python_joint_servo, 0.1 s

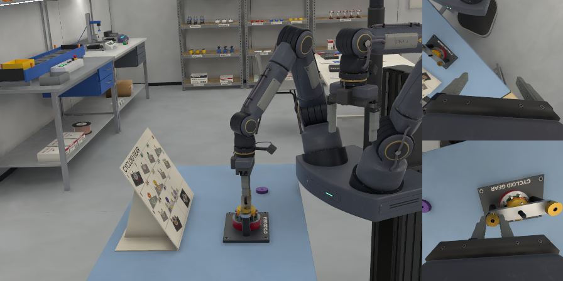R joints -53 50 -40 105 17 42 43, 422 -47 102, 0 0 -100, 55 83 0, 29. L joints -21 -11 -22 97 -24 93 16, 311 351 382, 0 0 -100, -31 95 0, 110. Torso joints 583. Base. Camera 1111 1427 775, -35 -89 -29, -92 38 -5
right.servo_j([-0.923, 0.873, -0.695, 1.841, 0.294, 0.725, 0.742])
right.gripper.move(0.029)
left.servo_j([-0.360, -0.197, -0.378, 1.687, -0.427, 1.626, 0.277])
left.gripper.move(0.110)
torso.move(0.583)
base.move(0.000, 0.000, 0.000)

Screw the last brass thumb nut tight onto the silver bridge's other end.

right.servo_j([-0.994, 0.928, -0.804, 1.840, 0.437, 0.753, 1.107])
right.gripper.move(0.018)
